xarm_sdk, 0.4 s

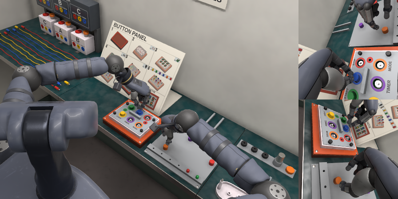R 525 -39 916, 0 0 -100, 70 72 0, 15, tips 15 25 124, 15 69 126, 6 43 74, -10 40 66, -22 39 60. L 602 129 932, 0 0 -100, -52 86 0, 0, tips 14 -42 123, 18 -54 126, 6 -43 69, -10 -41 61, -21 -40 55. Camera -136 -293 1724, 67 34 -66, 51 -86 6
right.set_servo_cartesian([524.7, -39.1, 916.5, 180.0, -0.1, 135.6])
right.set_gripper_position(137)
right.move_thumb(15.1, 25.4, 124.4)
right.move_index(15.3, 68.6, 125.6)
right.move_middle(6.4, 43.0, 73.9)
right.move_ring(-10.1, 40.0, 65.8)
right.move_little(-21.5, 39.1, 59.7)
left.set_servo_cartesian([601.9, 129.0, 932.1, 180.0, -0.3, -148.8])
left.set_gripper_position(0)
left.move_thumb(14.0, -42.4, 123.5)
left.move_index(17.5, -53.5, 125.8)
left.move_middle(5.9, -43.5, 68.5)
left.move_ring(-9.6, -41.1, 61.0)
left.move_little(-21.3, -40.3, 55.1)

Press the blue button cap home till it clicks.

right.set_servo_cartesian([522.1, -45.5, 894.9, 180.0, -0.1, 136.6])
right.set_gripper_position(143)
right.move_thumb(15.2, 25.2, 124.5)
right.move_index(15.2, 68.3, 125.6)
right.move_middle(6.4, 43.1, 74.2)
right.move_ring(-10.2, 40.0, 65.5)
right.move_little(-21.6, 38.7, 58.9)
left.set_servo_cartesian([602.2, 127.8, 930.2, 179.7, -0.1, -148.3])
left.move_thumb(14.8, -44.6, 122.8)
left.move_index(17.1, -50.4, 124.9)
left.move_middle(5.9, -43.5, 69.0)
left.move_ring(-9.8, -41.1, 61.3)
left.move_little(-21.0, -40.2, 55.1)
